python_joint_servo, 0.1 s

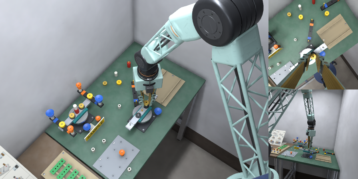R joints 14 29 123 0 28 -150, 626 -151 143, 0 0 -100, -70 -71 0, 24. Torso joints 151. Base. Camera 240 432 1312, 34 -43 -84, -80 -60 -1
arm.servo_j([0.248, 0.505, 2.149, -0.001, 0.485, -2.612])
arm.gripper.move(0.024)
torso.move(0.151)
base.move(0.000, 0.000, 0.000)

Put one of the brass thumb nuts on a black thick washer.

arm.servo_j([0.247, 0.515, 2.150, -0.003, 0.476, -2.608])
arm.gripper.move(0.014)
